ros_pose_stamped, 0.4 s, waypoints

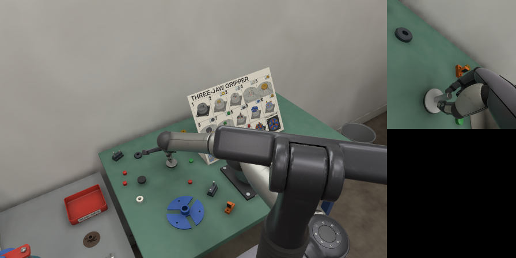R 697 -73 899, 0 0 -100, 87 -49 0, 8, tips 13 24 104, 13 52 106, 5 37 62, -9 34 55. Base. Camera -79 202 1721, 69 -35 -64, -49 -87 -5
pose: {position: {x: 0.6966, y: -0.0733, z: 0.8993}, orientation: {x: 0.862, y: 0.507, z: 0.001, w: 0.002}}
gripper: {position: 0.0082}
thumb: {thumb_x: 0.0129, thumb_y: 0.0239, thumb_z: 0.1043}
index: {index_x: 0.0128, index_y: 0.0525, index_z: 0.1057}
middle: {middle_x: 0.0053, middle_y: 0.0368, middle_z: 0.0623}
ring: {ring_x: -0.0086, ring_y: 0.0339, ring_z: 0.0555}
base: {forward: 0.0000, left: 0.0000, turn_left: 0.000}

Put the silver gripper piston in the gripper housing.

pose: {position: {x: 0.6966, y: -0.0732, z: 0.8994}, orientation: {x: 0.862, y: 0.506, z: 0.002, w: 0.003}}
gripper: {position: 0.0016}
thumb: {thumb_x: 0.0130, thumb_y: 0.0298, thumb_z: 0.1043}
index: {index_x: 0.0134, index_y: 0.0503, index_z: 0.1050}
middle: {middle_x: 0.0052, middle_y: 0.0361, middle_z: 0.0618}
ring: {ring_x: -0.0086, ring_y: 0.0339, ring_z: 0.0550}
